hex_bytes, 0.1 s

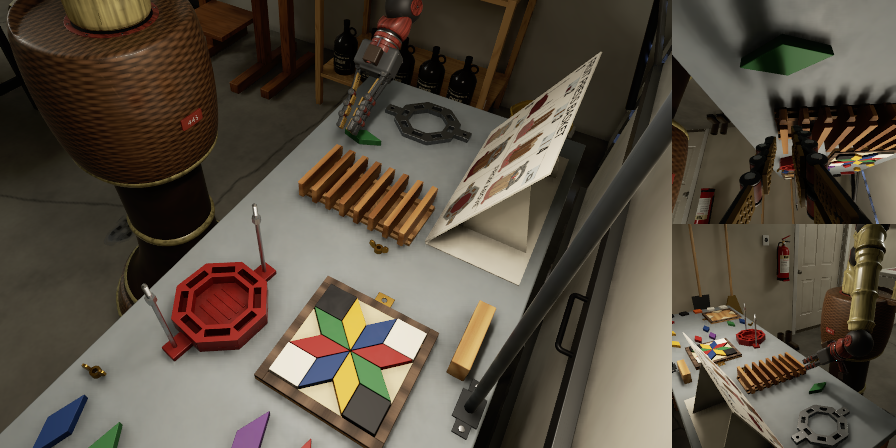R 47 631 852, -41 66 -63, 84 0 -55, 19. Base. Camera 719, 2 75 66, 100 -3 0

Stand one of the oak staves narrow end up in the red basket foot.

812803870800800800DA5800800800
